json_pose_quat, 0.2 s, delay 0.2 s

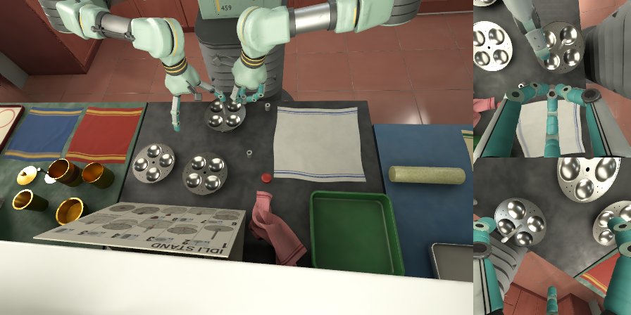R 443 -126 161, 0 0 -100, 19 -98 0, 142, tips 0 -95 138, 82 47 138, -82 47 138. L 423 33 172, -4 -23 -97, -93 -33 12, 12, tips 0 14 146, 13 -7 146, -12 -6 146. Base. Camera 905 123 751, -43 -14 -89, -9 99 -12
{"right": {"position": [0.443, -0.126, 0.161], "rotation": [0.000, -0.995, -0.097, 0.000], "gripper": 0.142, "thumb": [0.000, -0.095, 0.138], "index": [0.082, 0.047, 0.138], "middle": [-0.082, 0.047, 0.138]}, "left": {"position": [0.423, 0.033, 0.172], "rotation": [0.106, 0.815, -0.567, 0.048], "gripper": 0.012, "thumb": [0.000, 0.014, 0.146], "index": [0.013, -0.007, 0.146], "middle": [-0.012, -0.006, 0.146]}, "base": [0.000, 0.000, 0.000]}

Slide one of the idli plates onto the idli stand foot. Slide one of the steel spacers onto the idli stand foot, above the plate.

{"right": {"position": [0.519, -0.220, 0.127], "rotation": [-0.002, -0.992, -0.125, 0.001], "thumb": [0.000, -0.094, 0.138]}, "left": {"position": [0.387, -0.046, 0.172], "rotation": [0.109, 0.815, -0.567, 0.049], "gripper": 0.000, "thumb": [0.000, 0.002, 0.140], "index": [-0.001, 0.003, 0.138], "middle": [0.000, 0.002, 0.139]}}
